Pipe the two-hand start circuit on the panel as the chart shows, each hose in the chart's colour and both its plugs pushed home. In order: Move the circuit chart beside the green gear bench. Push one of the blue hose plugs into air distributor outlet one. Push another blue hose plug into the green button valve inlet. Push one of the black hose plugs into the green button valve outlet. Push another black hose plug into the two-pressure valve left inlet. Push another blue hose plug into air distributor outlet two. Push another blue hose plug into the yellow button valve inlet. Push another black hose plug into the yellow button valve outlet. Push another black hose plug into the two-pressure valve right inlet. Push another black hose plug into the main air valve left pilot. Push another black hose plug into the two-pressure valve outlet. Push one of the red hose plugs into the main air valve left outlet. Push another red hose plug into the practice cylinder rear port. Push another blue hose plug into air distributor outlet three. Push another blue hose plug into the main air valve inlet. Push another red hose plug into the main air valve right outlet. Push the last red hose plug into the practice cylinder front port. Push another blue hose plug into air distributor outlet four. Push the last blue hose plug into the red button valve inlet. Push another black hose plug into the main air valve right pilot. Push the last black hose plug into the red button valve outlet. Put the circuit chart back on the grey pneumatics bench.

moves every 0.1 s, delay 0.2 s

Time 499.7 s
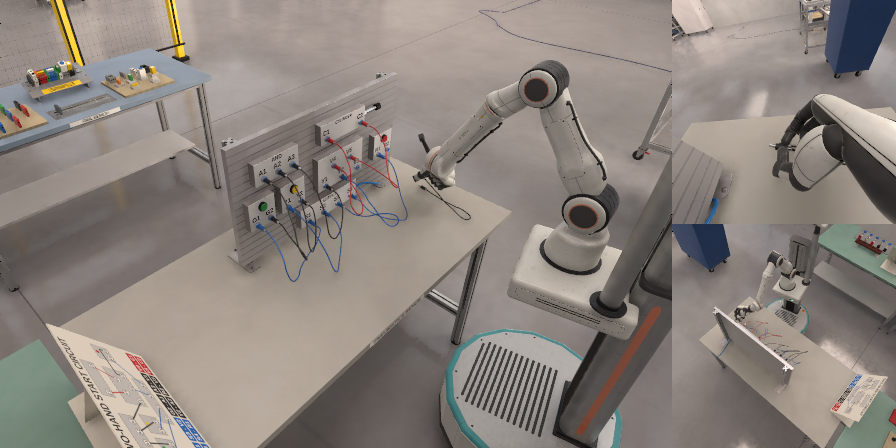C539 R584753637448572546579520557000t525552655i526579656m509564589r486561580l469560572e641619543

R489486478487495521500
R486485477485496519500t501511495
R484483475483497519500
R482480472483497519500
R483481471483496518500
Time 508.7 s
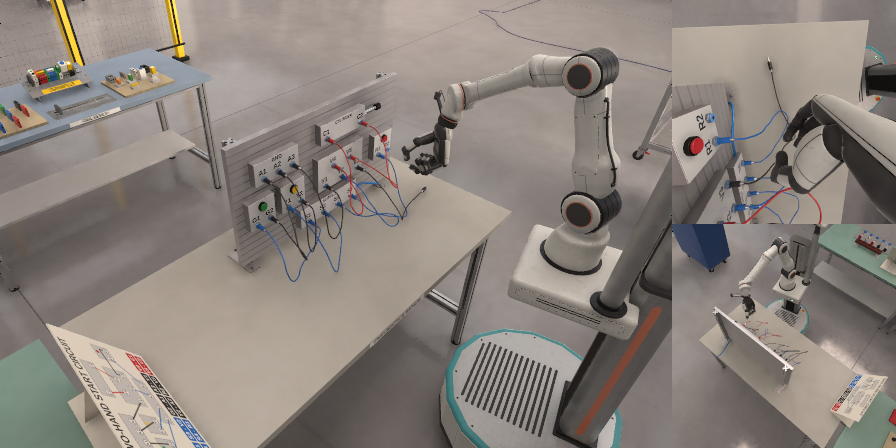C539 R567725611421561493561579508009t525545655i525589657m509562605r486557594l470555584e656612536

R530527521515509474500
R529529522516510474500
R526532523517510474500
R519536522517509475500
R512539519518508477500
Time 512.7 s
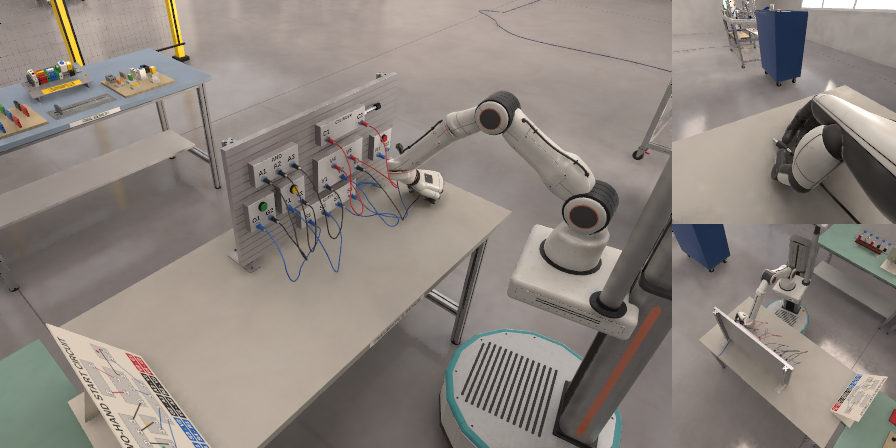C539 R589775645497584554600500505002t525549654i526582656m509562604r486557593l470555584e615650559

R501491499t500505499i500496499m500500495r500500496l501501496
R501484500t500501500i500498500r500500496
R501480500m500500496r500501496l500501497
R500486500t501503500i501496499m500500496r500501496l500501497
Rm500500496r500501496l500501497
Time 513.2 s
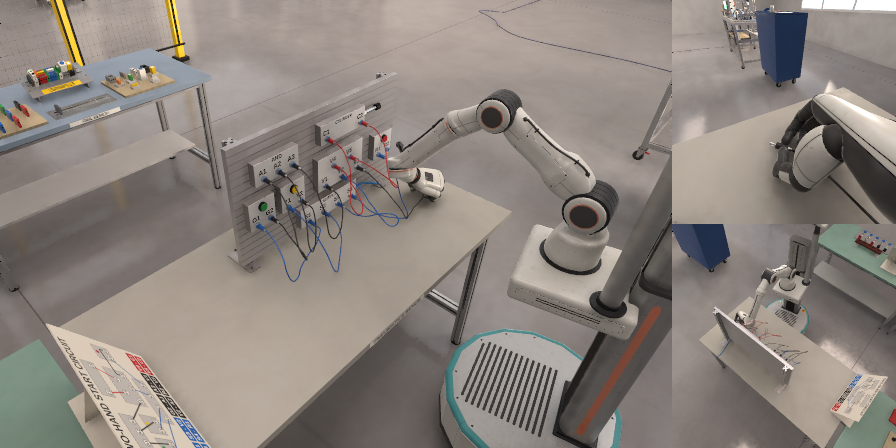C539 R589772645497584554600500505000t524552653i526580656m509561597r486557587l470557578e616648558

Rt501505499m500500496r499501496l500501497
R501499500t501504499m500501497
Rt501505498r499502498l500501498
Rm500502498l500501499
R501497499499500501500i501495498r500502499
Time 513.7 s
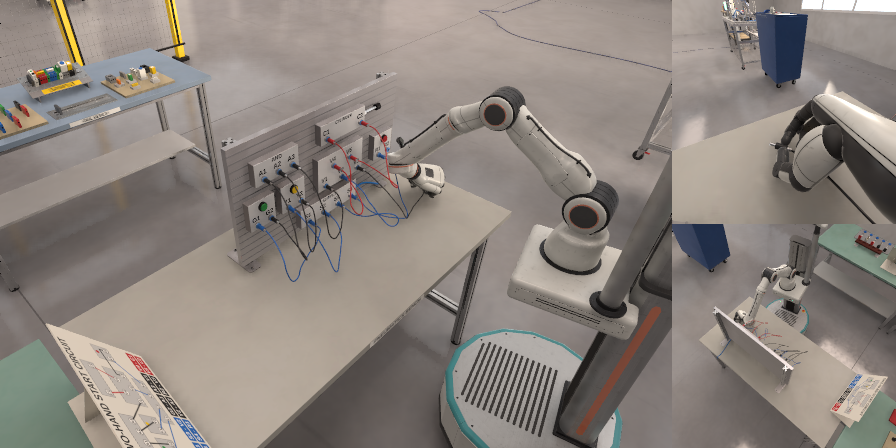C539 R589769645497584554600500505000t525552654i526579656m510562591r486558581l469558573e617646558

R502488495496499505500
R503477492493498510500r500502499
R504470489490496515500t501506498i500494497
R503468489487495518500t501507497i500493496
R499471492485494518500t501508497i501492496
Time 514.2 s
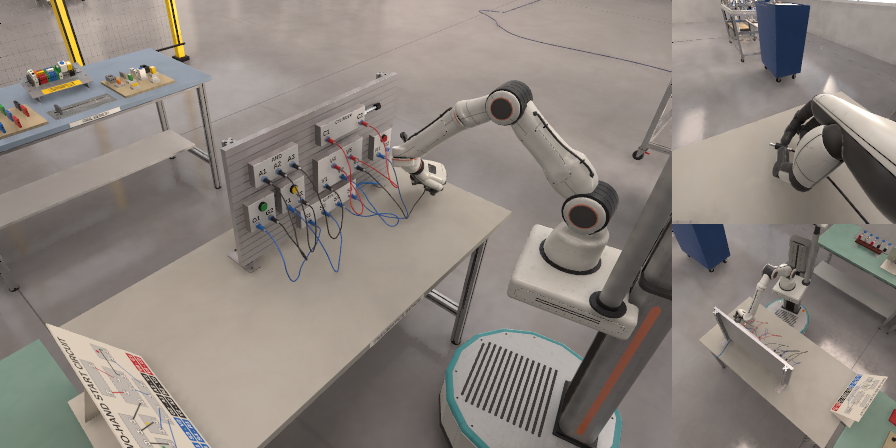C539 R589764643490586550600508506000t525552654i527579657m510564589r486560580l469559572e622639556

R494475496484492518500t502509496
R490479501484491518500t502510496i502490495
R488481503484491518500
R487483503486491519500
R487482501487491521500
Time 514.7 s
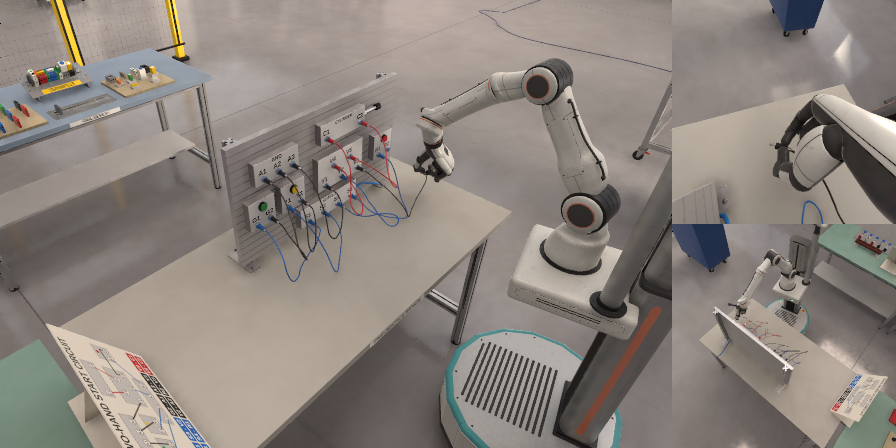C539 R584749638454586521589544511000t524552654i526579657m510564589r486561579l469559572e642623551

R490483498488492521500
R491484496488493522500
R492486495489494523500
R492487495490494523500
R492488495491493524500
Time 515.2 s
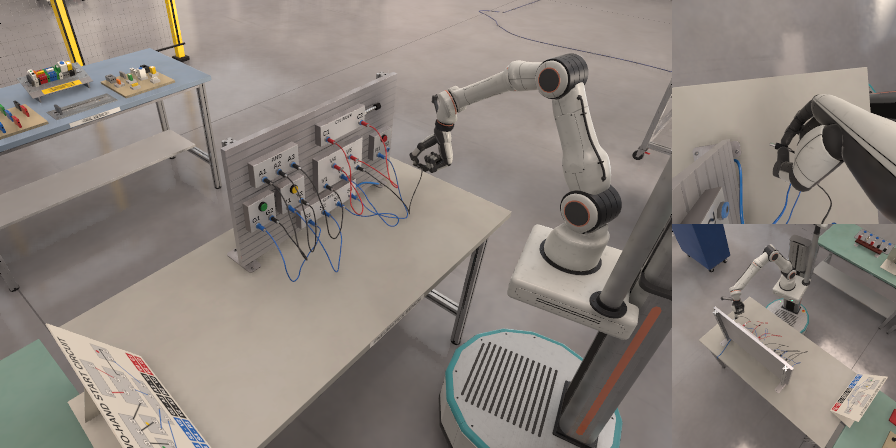C539 R576740636425566495565575508000t524552654i526579657m510564589r486561579l469559572e651621555

R491490495492493524500
R491492495492494524500
R490493494493494525500
R490494493494495525500
R490494491495497524500
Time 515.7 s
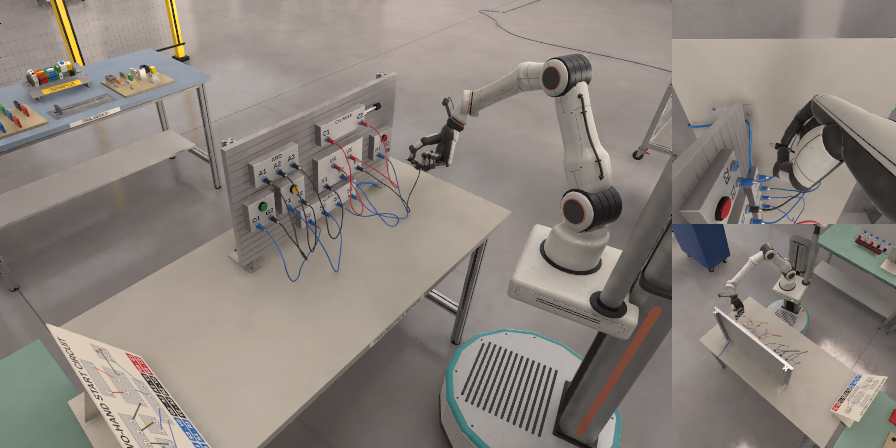C539 R570734633407532480533595500000t524552654i526579657m510564589r486561579l469559572e654624561

R490494494496499521500
R489495499497500517500
R486497507498500511500
R485498513
R485499514t502509496i501491495
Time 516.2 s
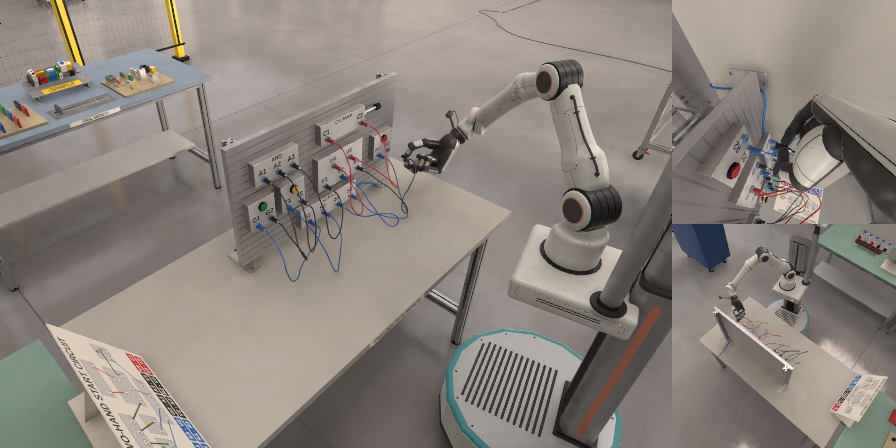C539 R564729630404493474495600493000t524552654i526579657m510564589r486561579l469559572e655631570

R487499511t503510496i502490495
R492500505
R498499501
Rt502509496i501491495
Rt502505498i501494497
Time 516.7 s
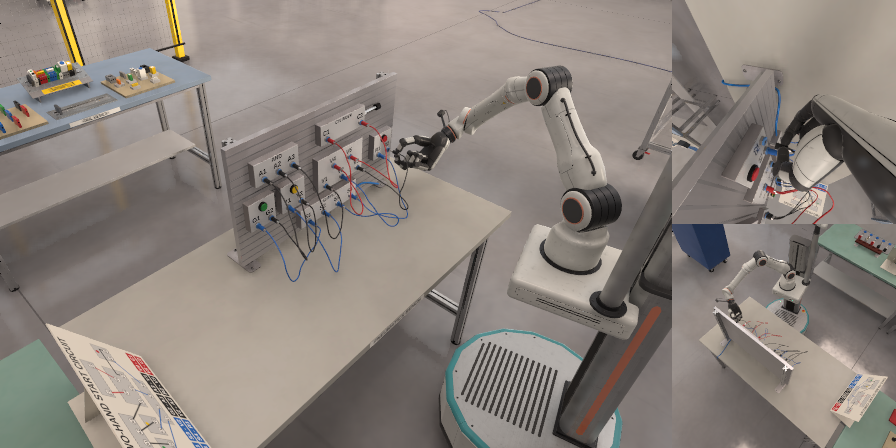C539 R557729636404489473491599492000t525552654i526579657m510564589r486561579l469559572e651637575

Ri501495497
hold
hold
hold
hold
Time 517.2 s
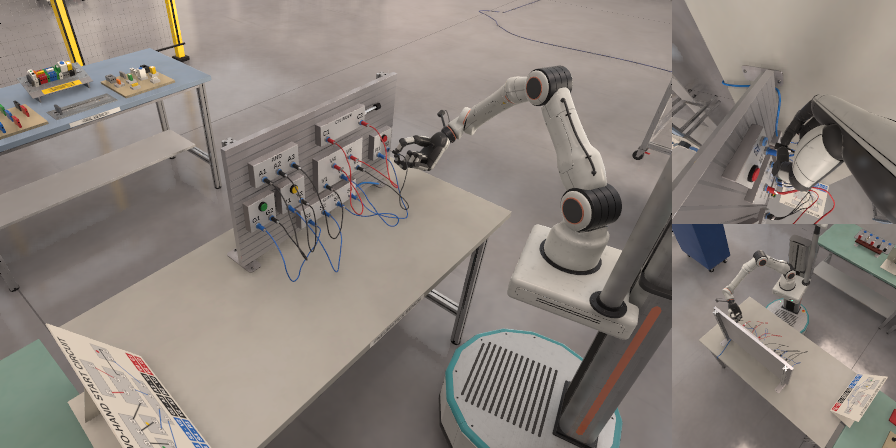C539 R557729636404489474491599492000t525552654i526579657m510564589r486561579l469559572e651637575

R501499498
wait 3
R499499500
R498499501
R497499501
R498499501
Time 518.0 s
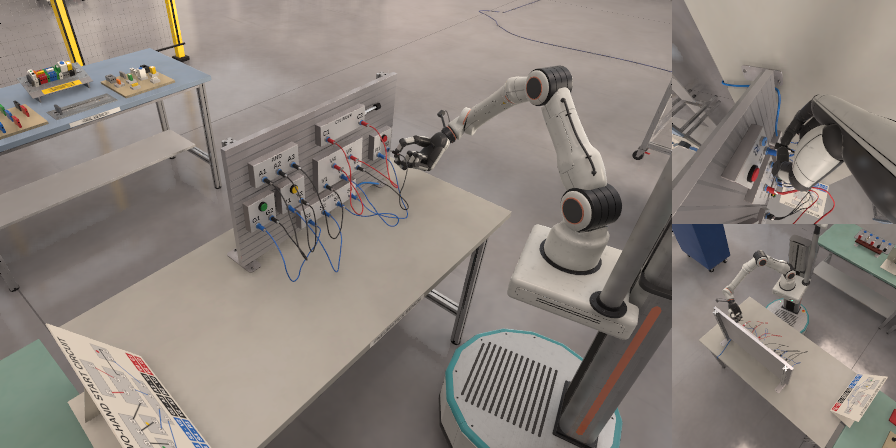C539 R557729636404489474491599492000t525552654i526579657m510564589r486561579l469559572e651637575

R498499501
R498499501
R498498501
R498499501
R499499500
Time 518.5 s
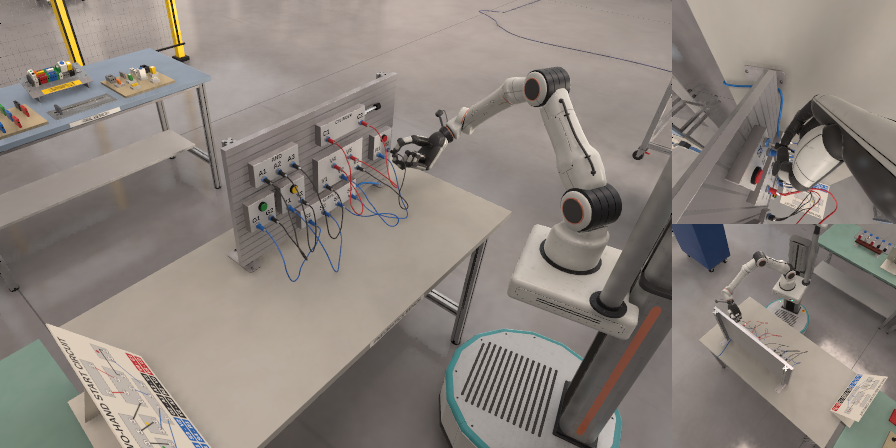C539 R555729637404489474491599492000t525552654i526579657m510564589r486561579l469559572e650638576

hold
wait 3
Rt501507497i501493497m500500501
Rt502509496i502491495
R500499500
Rm500500499
